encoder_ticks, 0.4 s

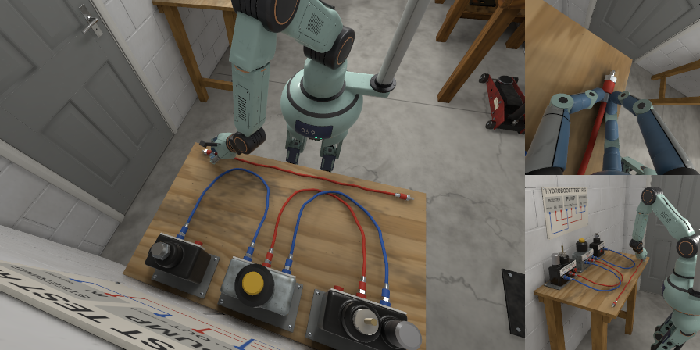R joints 24 39 127 89 -43 66, 296 -333 898, -16 -70 -70, -99 10 13, 5, tips 0 -22 146, 5 1 148, -4 1 147. Torso joints 311. Base. Camera 740 57 1631, -45 -22 -86, -29 95 -8
2320,2488,3490,3066,1560,2798,5,0,-22,146,5,1,148,-4,1,147,311,0,0,2048

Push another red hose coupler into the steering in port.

2312,2412,3528,2999,1577,2760,24,0,1,134,-27,-16,119,26,-15,120,312,0,0,2048
